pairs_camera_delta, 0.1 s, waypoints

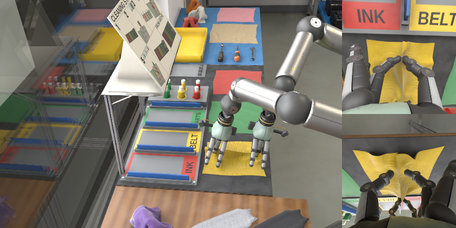R 336 146 1574, -18 79 58, -9 58 -81, 22, tips 0 -20 145, 23 102 129, 0 20 146, -23 102 130. L 178 143 1582, -18 77 61, 20 -58 79, 0, tips 0 16 146, 23 -87 141, 0 -2 147, -23 -78 145. Base. Camera 1097, -7 -81 -58

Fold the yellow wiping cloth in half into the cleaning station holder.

R: position x=+0 y=+0 z=+1 grip=+28 thumb thumb_x=+0 thumb_y=-15 thumb_z=+0 index index_x=+0 index_y=+0 index_z=+0 middle middle_x=+0 middle_y=+15 middle_z=+0 ring ring_x=+0 ring_y=+0 ring_z=+0 | L: position x=+0 y=+1 z=+0 rotation rx=+0.0 ry=-0.1 rz=+0.1 grip=+1 thumb thumb_x=+0 thumb_y=-11 thumb_z=-4 index index_x=+0 index_y=-1 index_z=-1 middle middle_x=+0 middle_y=+14 middle_z=-7 ring ring_x=+0 ring_y=+1 ring_z=+1 | base forward=+0 left=+0 turn_left=+0.0
